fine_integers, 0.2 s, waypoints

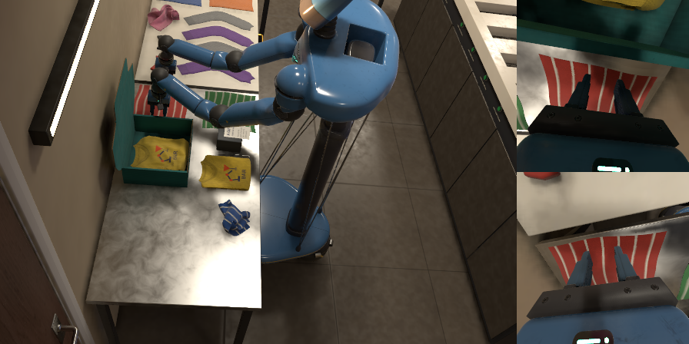R 696 -193 55, 4 1 -100, -97 -23 -5, 42. L 648 21 55, 5 1 -100, 97 23 5, 44. Base. Camera 52 1448 1653, 4 -62 -79, -96 -23 13
69598,-19263,5475,-24312,19289,-391,4155,64822,2081,5482,19314,24391,628,4381,0,0,0

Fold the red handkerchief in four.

69581,-19314,2625,-24452,19691,30,4155,65126,1881,2602,19656,24487,70,4162,-36,25,-3
